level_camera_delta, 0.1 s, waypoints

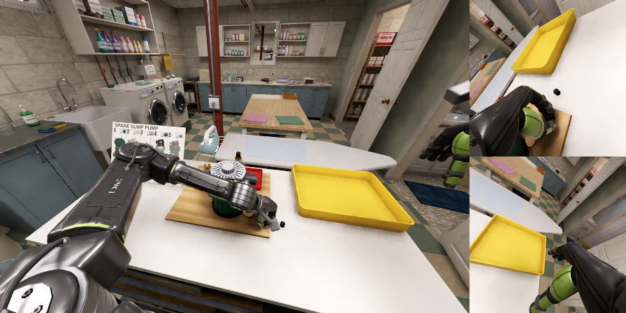R 470 220 290, 0 100 -1, 50 1 87, 96, tips 15 -12 123, 21 106 124, 4 106 125, -13 107 122, -28 104 102. L 109 516 348, -1 100 0, -79 -1 -62, 9, tips 15 -34 124, 24 -57 125, 6 -59 125, -9 -40 61, -21 -39 55. Base. Camera 1428, 0 55 84, 100 0 0

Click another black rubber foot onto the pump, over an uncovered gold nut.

R500500500 L500500500500500500491t501488496i499505498m500506498r499500497l500499498 B500500500
